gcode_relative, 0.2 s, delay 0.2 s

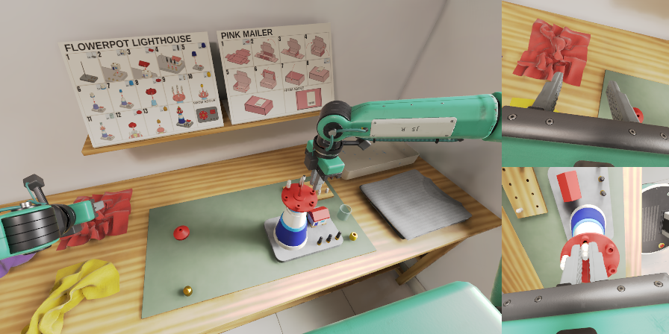R 498 -311 1078, 0 0 -100, -100 1 0, 11. L 599 328 1047, 74 6 -67, 8 -100 0, 61. Base. Head -15 44. Camera 135 -21 1553, 70 -18 -69, -26 -97 0

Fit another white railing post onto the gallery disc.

T1 G91 G1 X0.3 Y0.3 Z-2.5 A0.2 B0.0 C0.0 S0.0
